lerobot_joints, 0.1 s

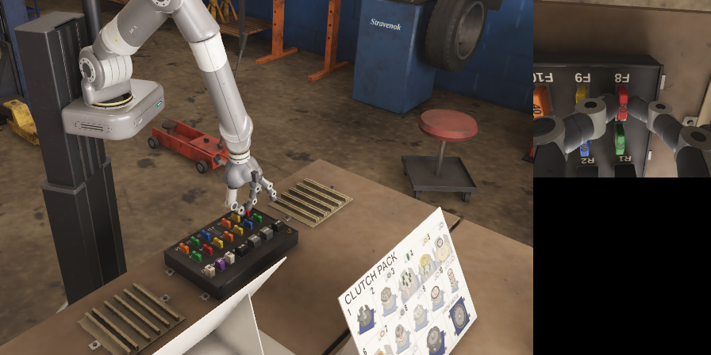R joints 25 43 18 126 -35 14 -48, 482 -34 70, 6 9 -99, 44 89 11, 5, tips 0 -15 175, 30 95 176, 0 14 178, -30 95 176. Torso joints 908. Base. Camera 878 -1318 983, -21 83 -52, 97 26 2
{"j1.pos": 24.9, "j2.pos": 42.9, "j3.pos": 17.9, "j4.pos": 126.0, "j5.pos": -35.0, "j6.pos": 13.9, "j7.pos": -48.2, "grip.pos": 4, "thumb_x.pos": 0.0, "thumb_y.pos": -14.8, "thumb_z.pos": 175.3, "index_x.pos": 30.3, "index_y.pos": 95.2, "index_z.pos": 175.8, "middle_x.pos": 0.0, "middle_y.pos": 14.0, "middle_z.pos": 178.2, "ring_x.pos": -30.3, "ring_y.pos": 94.5, "ring_z.pos": 176.4, "t1.pos": 908.3, "forward.pos": 0.0, "left.pos": 0.0, "turn_left.pos": 0.0}

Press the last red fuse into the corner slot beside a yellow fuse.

{"j1.pos": 25.1, "j2.pos": 42.7, "j3.pos": 18.1, "j4.pos": 126.0, "j5.pos": -34.9, "j6.pos": 14.3, "j7.pos": -48.4, "grip.pos": 5, "thumb_x.pos": 0.0, "thumb_y.pos": -15.9, "thumb_z.pos": 174.6, "index_x.pos": 30.3, "index_y.pos": 94.8, "index_z.pos": 176.0, "middle_x.pos": 0.0, "middle_y.pos": 14.8, "middle_z.pos": 177.5, "ring_x.pos": -30.3, "ring_y.pos": 94.7, "ring_z.pos": 176.4, "t1.pos": 908.6, "forward.pos": 0.0, "left.pos": -0.1, "turn_left.pos": 0.0}
